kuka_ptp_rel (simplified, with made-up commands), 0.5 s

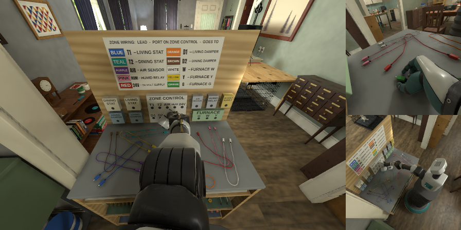R joints -9 62 27 -139 97 12, -48 -706 864, -55 -45 -70, -63 77 0, 18, tips 15 24 124, 15 70 126, 7 44 75, -10 40 66, -21 39 60. Torso joints 440. Base. Head -83 39. Camera -1 -90 1554, 9 -77 -63, -99 -12 0

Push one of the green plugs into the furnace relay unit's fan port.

PTP_REL {A1 -0.12, A2 0.02, A3 0.07, A4 0.13, A5 -0.02, A6 0.03}
GRIP(6.2)
SET_thumb({thumb_x 3.7, thumb_y 9.9, thumb_z 0.1})
SET_index({index_x 1.2, index_y -8.1, index_z 0.3})
